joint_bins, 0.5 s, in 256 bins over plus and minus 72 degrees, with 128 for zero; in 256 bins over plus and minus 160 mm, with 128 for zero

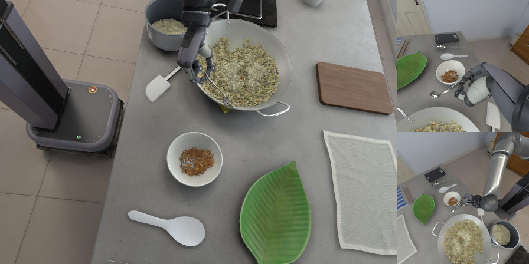R joints 118 19 44 73 90 91 10, 612 -219 212, 61 -28 -74, -61 -76 -21, 0, tips 14 32 90, 16 42 91, 5 38 53, -8 37 47. Torso joints 817. Camera 548 -543 682, 11 37 -92, 98 9 15

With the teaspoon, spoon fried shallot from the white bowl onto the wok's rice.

121 142 117 132 125 124 149 0 128 128 128 128 128 128 128 128 128 128 128 128 128
